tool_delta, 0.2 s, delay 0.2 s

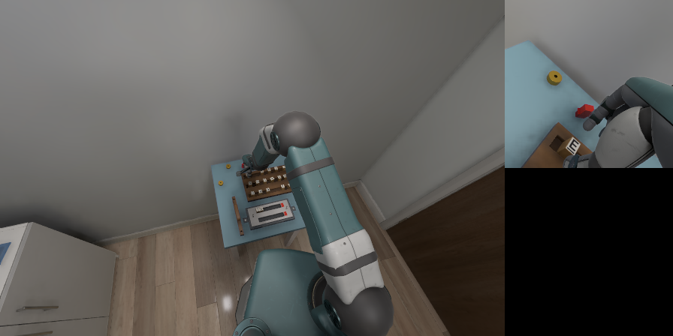R -23 837 541, -3 100 -7, -29 6 96, 22, tips 15 21 125, 15 73 126, 6 43 74. Base. Head 14 56. Camera 899, 0 83 56, 100 0 0

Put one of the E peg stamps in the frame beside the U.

R499500504499500500500t500500500i500500500m500500500
